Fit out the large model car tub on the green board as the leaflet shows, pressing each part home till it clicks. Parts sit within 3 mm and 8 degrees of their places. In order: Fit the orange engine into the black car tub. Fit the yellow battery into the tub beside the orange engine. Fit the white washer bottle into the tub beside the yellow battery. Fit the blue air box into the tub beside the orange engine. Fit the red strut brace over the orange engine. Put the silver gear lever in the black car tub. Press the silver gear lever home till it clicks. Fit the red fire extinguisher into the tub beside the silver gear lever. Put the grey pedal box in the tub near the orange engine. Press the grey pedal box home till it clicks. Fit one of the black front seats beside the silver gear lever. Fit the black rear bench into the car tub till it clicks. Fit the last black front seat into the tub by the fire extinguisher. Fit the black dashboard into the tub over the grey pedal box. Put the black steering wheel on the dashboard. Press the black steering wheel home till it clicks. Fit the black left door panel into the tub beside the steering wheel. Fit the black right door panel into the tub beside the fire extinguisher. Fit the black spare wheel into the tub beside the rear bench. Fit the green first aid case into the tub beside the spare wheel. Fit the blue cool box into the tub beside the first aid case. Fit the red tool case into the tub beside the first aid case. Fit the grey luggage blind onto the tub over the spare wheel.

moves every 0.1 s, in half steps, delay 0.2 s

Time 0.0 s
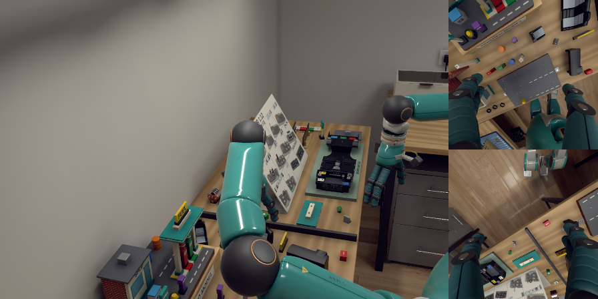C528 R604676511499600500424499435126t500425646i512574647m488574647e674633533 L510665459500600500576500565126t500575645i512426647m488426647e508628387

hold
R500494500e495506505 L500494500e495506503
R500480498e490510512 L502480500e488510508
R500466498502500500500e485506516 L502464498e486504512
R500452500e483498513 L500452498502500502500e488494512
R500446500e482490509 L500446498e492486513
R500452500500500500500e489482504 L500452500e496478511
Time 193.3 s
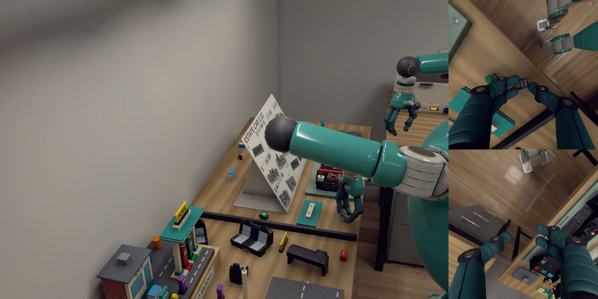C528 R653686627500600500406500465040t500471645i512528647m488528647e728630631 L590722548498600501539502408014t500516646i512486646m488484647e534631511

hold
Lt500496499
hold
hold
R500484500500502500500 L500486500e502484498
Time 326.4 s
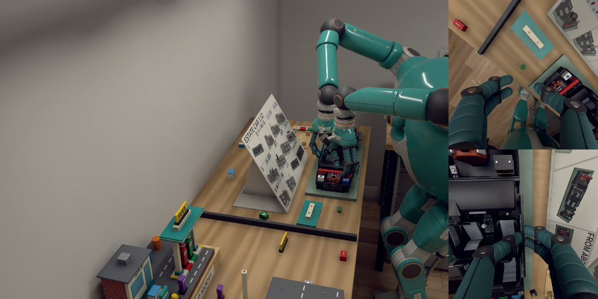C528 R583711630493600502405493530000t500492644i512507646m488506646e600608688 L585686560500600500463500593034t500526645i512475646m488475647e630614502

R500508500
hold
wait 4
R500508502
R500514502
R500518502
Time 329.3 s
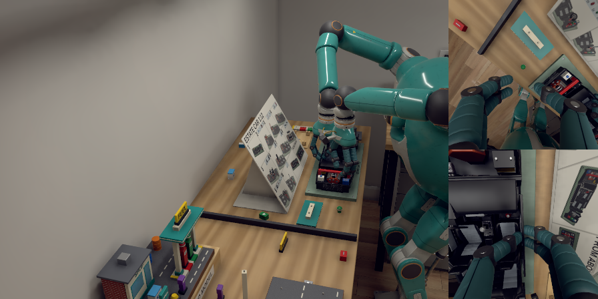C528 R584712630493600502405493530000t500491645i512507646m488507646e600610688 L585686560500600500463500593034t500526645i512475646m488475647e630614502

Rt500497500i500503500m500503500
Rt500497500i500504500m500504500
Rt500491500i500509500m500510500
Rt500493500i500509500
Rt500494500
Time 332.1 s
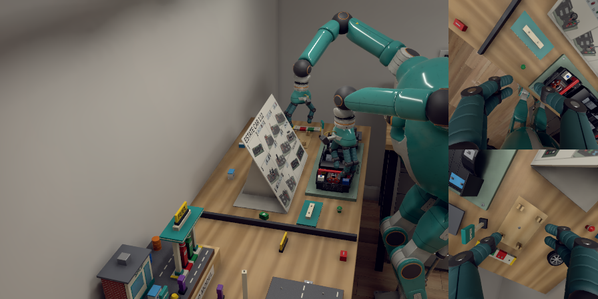C528 R565704697498600499407498464071t500455645i512544646m488544647e619615738 L585686560500600500463500593034t500526645i512475646m488475647e630614502

R398514569502470500500
R405516564500474500500e454548463
R430530548500480500500e460546464
R456540531502486500500
R477536514
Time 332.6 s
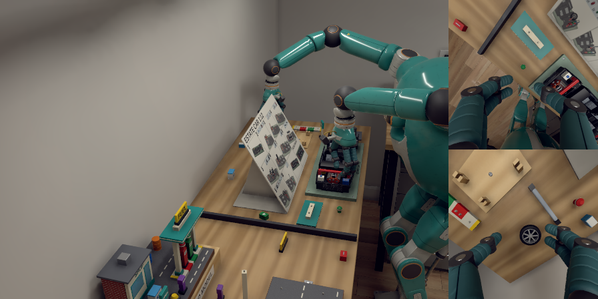C528 R539709715500600499419499441071t500455645i512544646m488544647e608628731 L585686560500600500463500593034t500526645i512475646m488475647e630615502

R493530505
R498518502500500502500
R500510500
hold
hold
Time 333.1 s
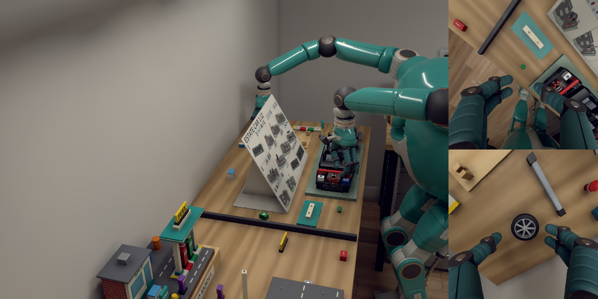C528 R535716718500600499422499438071t500455645i512544646m488544647e605634729 L585686560500600500463500593034t500526645i512475646m488475647e630614503

hold
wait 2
R498516498
R497530495
R499532496
R498522498
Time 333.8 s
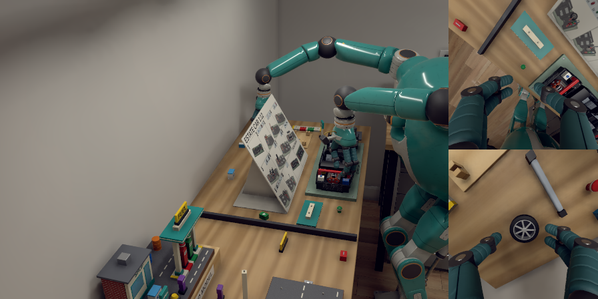C528 R535720718500600499422499438071t500455645i512544646m488544647e605636728 L585686560500600500463500593034t500526645i512475646m488475647e630614502

R500516500
R500508500
R500504500
hold
Rt500505500i500495500m500495500
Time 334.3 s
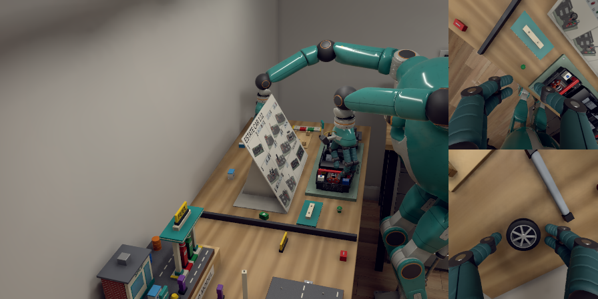C528 R535724717500600499422499438071t500455645i512544646m488544647e604638728 L585686560500600500463500593034t500526645i512475646m488475647e630614502

hold
Rt500505500i500495500m500495500
Rt500505500i500495500m500495500
Rt500505500i500495500m500495500
Rt500505500i500495500m500495500
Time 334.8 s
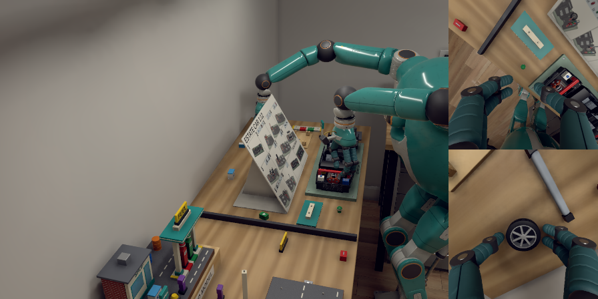C528 R535724717500600499422499438061t500460645i512538647m488539647e604638728 L585686560500600500463500593034t500526645i512475646m488475647e630614503

Rt500505500i500495500m500495500
Rt500505500i500495500m500495500
Rt500501500i500499500m500499500
Rt500511498i500493499m500492499
Rt500521495i500485497m500484497
Rt500529491i500479495m500478495
Rt500527491m500478494
Rt500528491i500477494m500476494
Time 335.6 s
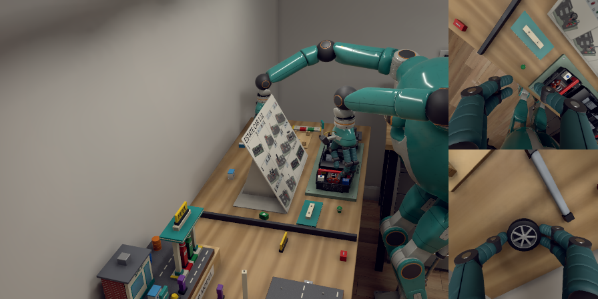C528 R535724717500600499422499438050t500467645i512533647m488534647e604638728 L585686560500600500463500593034t500526645i512475646m488475647e630614503

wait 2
R500490500
R500478500
R498470500
R498470500e506480501
R500486500e502486498
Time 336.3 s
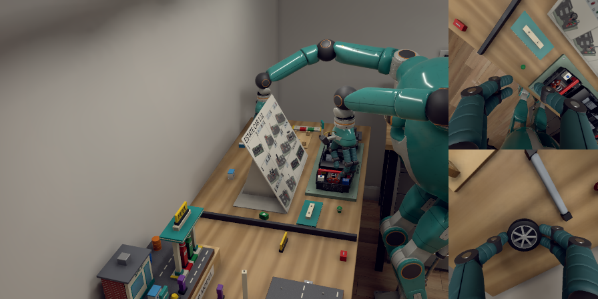C528 R535721718500600499422499438049t500467645i512533647m488534647e605636728 L585686560500600500463500593034t500526645i512475646m488475647e630614503

R500502500
R500508500
hold
hold
hold
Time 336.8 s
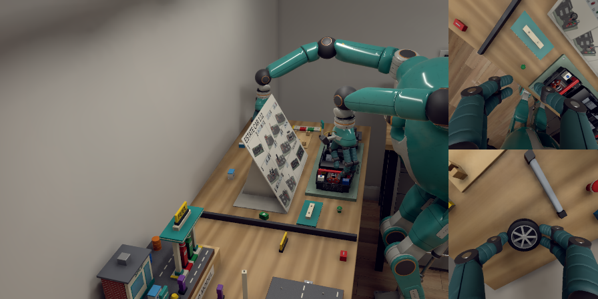C528 R535719718500600499422499438049t500467645i512533647m488534647e605635728 L585686560500600500463500593034t500526645i512475646m488475647e630614503

B500500495
B500500482
B500500464
B499500449
B499500441
B499500440
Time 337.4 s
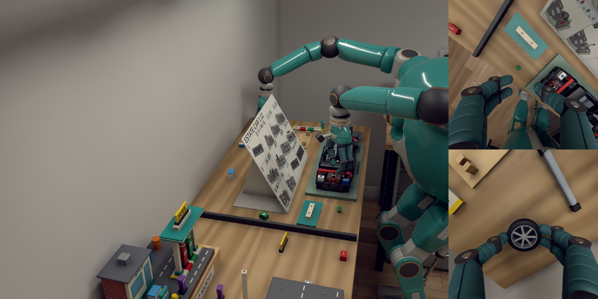C528 R542719729500600499417499444049t500467645i512533647m488534647e615635735 L580686568500600500470500595034t500526645i512475646m488475647e619614509

B499500447
B500500461
B500500480
hold
hold
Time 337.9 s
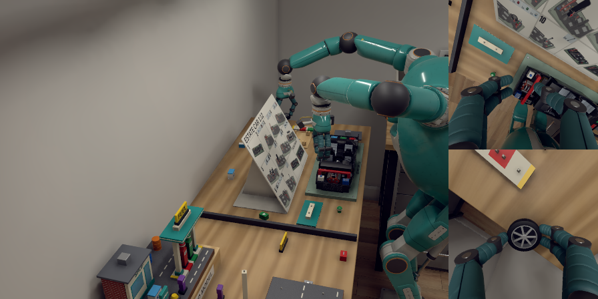C528 R564719754499600499408499460049t500467645i512533647m488534647e635635746 L572686589500600500489500599034t500526645i512475646m488475647e600614522

hold
hold
hold
hold
hold
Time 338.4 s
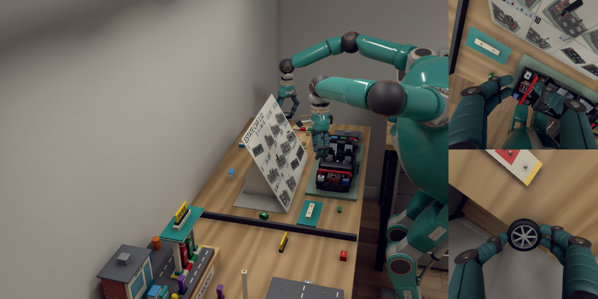C528 R564719754500600499408499460049t500467645i512533647m488534647e635635746 L572686589500600500489500599034t500526645i512475646m488475647e601614521

hold
R500486500
R501470496500498500500
R502456480500484500500
R505456460500468500500
R506466434500446500500
R508480412500428500500e501474494
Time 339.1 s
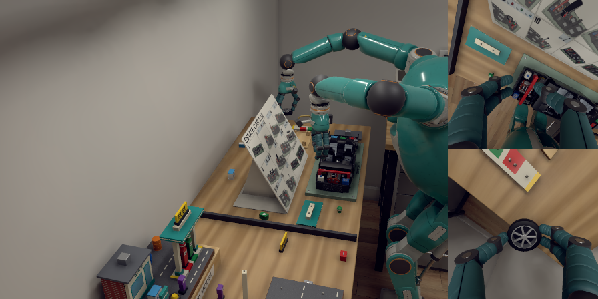C528 R565711750499600499414499449049t500467645i512533647m488534647e637630747 L572686589500600500489500599034t500526645i512475646m488475647e600614522

R510488400500418500500e496476489
R511488396500414500500e490482486
R511488394500414500500e489486484
R511486394498414500500e484486479
R515488397498414500500
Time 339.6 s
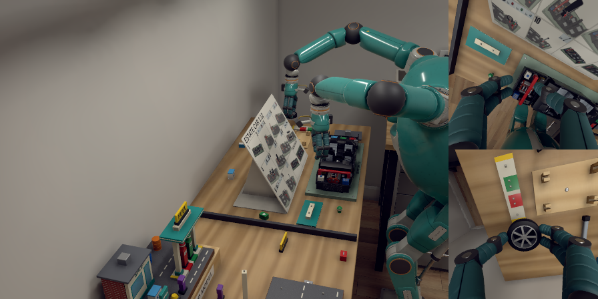C528 R567707723499600500472500404049t500467645i512533647m488534647e635624744 L572686589500600500489500599034t500526645i512475646m488475647e600614522

R520490402500414500500
R529488408500414500500
R536486411500414500500e489486482
R546488417500414500500e493484484
R554488424500414500500e494486487
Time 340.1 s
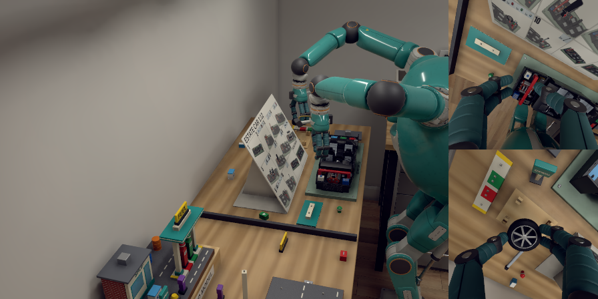C528 R573703696499600500552500414049t500467645i512533647m488534647e631622738 L572686589500600500489500599034t500526645i512475646m488475647e600614522

R565488431498414498500e501490496
R575486436498414498500e504486499
R583486444500414500500
R589490447500414500500
R589488449500416500500
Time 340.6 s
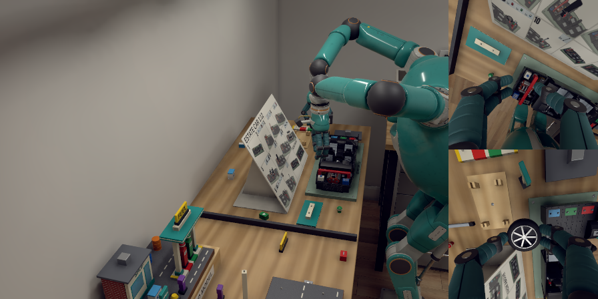C528 R592700677499600500598500480049t500467645i512533647m488534647e631618737 L572687589500600500489500599034t500526645i512475646m488475647e600615522

R582494454500422498500e496486489
R561516466498444498500
R538540479498466498500
R518542491500484498500
R505530497
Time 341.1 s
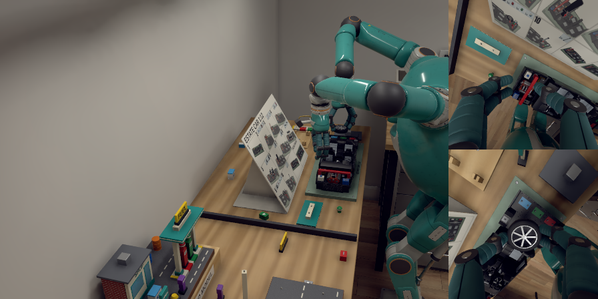C528 R610703666500600500592500539049t500467645i512533647m488534647e629618734 L572686589500600500489500599034t500526645i512475646m488475647e600615521

R498516500
R498510500
hold
hold
hold
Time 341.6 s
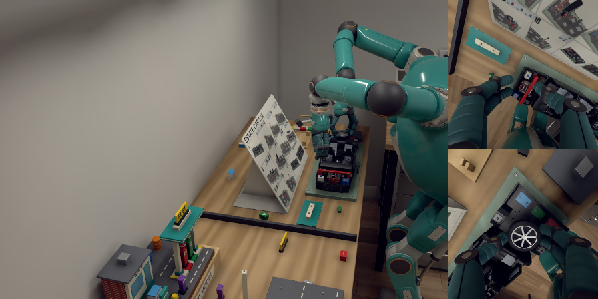C528 R611707666500600500591500541049t500467645i512533647m488534647e627621733 L572686589500600500489500599034t500526645i512475646m488475647e600615521

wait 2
R502512502
R502522502498498500500
R500522500
R498516500
R500510500
R500506500
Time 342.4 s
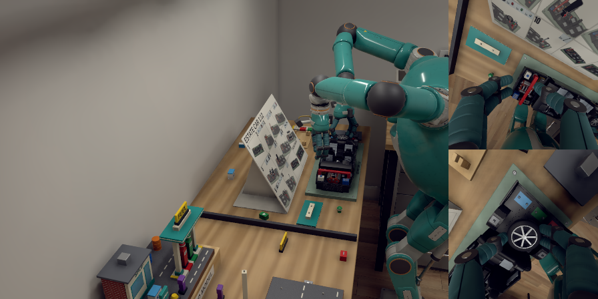C528 R611711666500600499591500542049t500467645i512533647m488534647e627624734 L572686589500600500489500599034t500526645i512475646m488475647e600615521

hold
hold
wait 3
R500510500t500533488i500472492m500471491
R500518500t500534487i500471491m500470490
R500522502
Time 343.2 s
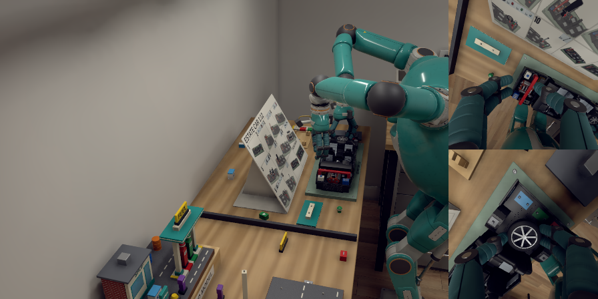C528 R611712666500600499591500542049t500467645i512533646m488534647e626625734 L572686589500600500489500599034t500526645i512475646m488475647e600615521

R500526502t500535486m500471492
hold
hold
hold
hold
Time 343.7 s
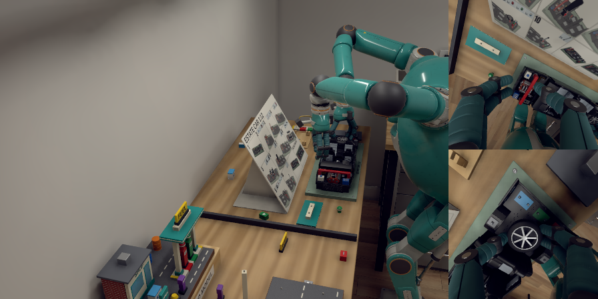C528 R611713666500600499591500542049t500468644i512533646m488534646e626625734 L572686589500600500489500599034t500526645i512475646m488475647e600615521

hold
R502512502
R502502500
R500498500
R500496500500500500500e502488498
Re502490498
hold
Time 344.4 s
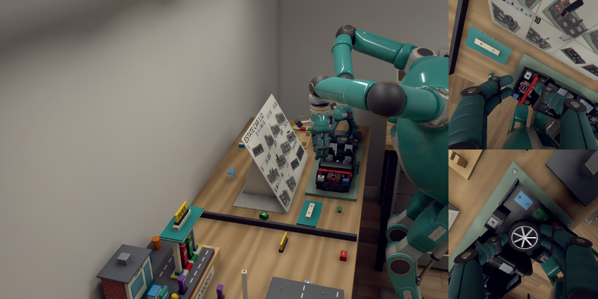C528 R611713666501600499591500542049t500468644i512533646m488534646e626624733 L572686589500600500489500599034t500526645i512475646m488475647e601615521

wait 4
Rt500527492i500478495m500477495
Rt500509498i500492499m500492499
Rt500499500i500501500m500501500
Rt500498500i500502500m500502500
R500498500t500497500i500503500m500503500
Rt500497500i500504500m500504500
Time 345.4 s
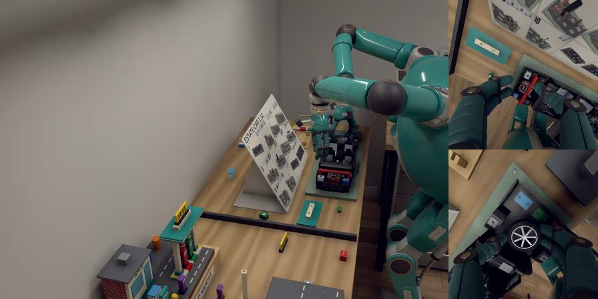C528 R611712666501600499591500542053t500465645i512535646m488536647e626624733 L572686589500600500489500599034t500526645i512475646m488475647e601614522

Rt500494500i500505500m500505500
Ri500503500m500503500
Rm500501500
hold
hold
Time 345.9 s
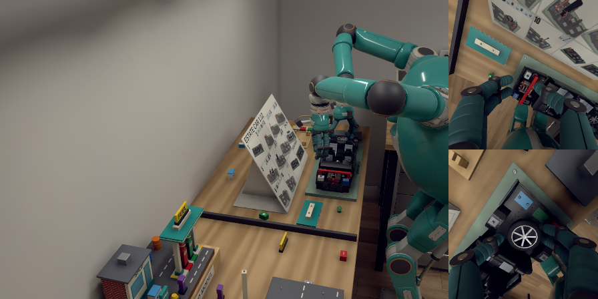C528 R611712666501600499591500542064t500459645i512539646m488541647e627624733 L572686589500600500489500599034t500526645i512475646m488475647e601614522

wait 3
R500484500 L490502486500496500500
R500464502t500504500i500496500m500496500 L479504472500490500500
R502442502500502500500t500512500i500488500m500488500 L465506457500482498500
R503432509500510500500m500488500 L455508445500478498500
R504442535500536500500t500512500i500488500m500488500 L445508431500474498500
R507460564502562500500t500504500i500497500m500497500e557472547 L435510419500470498500
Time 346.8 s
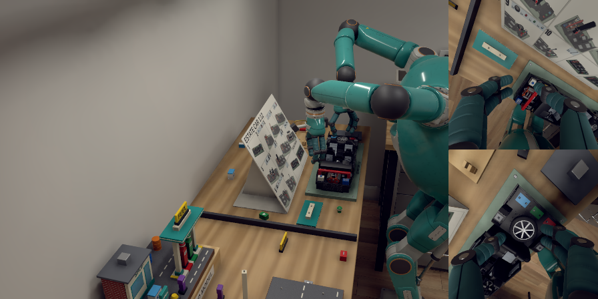C528 R611701667500600499592500539047t500468645i512531646m488532647e631618736 L565688580501600501477500597034t500526645i512475646m488475647e603617518

R508474579502576498500t500514496i500489497m500489497e567478555 L426512415498466498500
R509482583500580498500t500502500i500498500m500498500e574484554 L420514414498462498500
R509488585500582498500t500514496i500489497m500488497e574496552 L415516422499460496500
R509484583502582500500t500496502i500502501m500501501e577496548 L408514435498460498500
R509484583502582500500i500502501e578498543 L402526468498462498500
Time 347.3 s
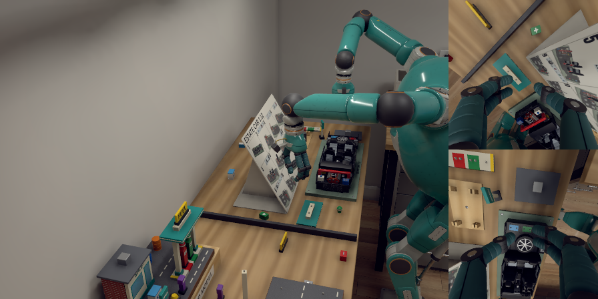C528 R614693688501600499596499471027t500479644i512522645m488523646e650613750 L544691558504600501446501584034t500526645i512475646m488475647e603620517

R509486585502582500500e577502536 L406542501498466498500e426510570
R509486585502582500500t500497501e576506532 L432568516498478500500
R509484583502582500500e574506528 L461580515498488502500
R510488577500576498500e565510522 L486582508
R508486569500568500500 L495562503500498502500
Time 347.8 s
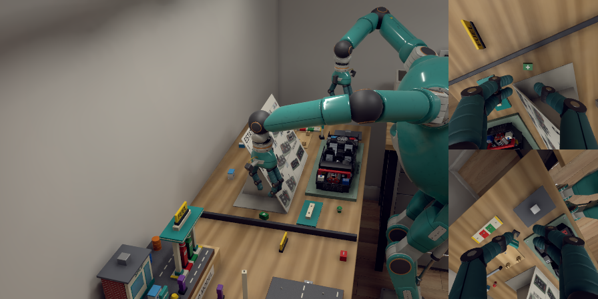C528 R616689711500600500548500412032t500475645i512524646m488524646e671614759 L524705556506600501427504568034t500526645i512475646m488475647e588625531

R504490554502552500500 L500542502
R505494538502536498500 L502526502
R504496525500526500500 L500514500
R501498516500518500500 L500508500
R501498508 L500504500
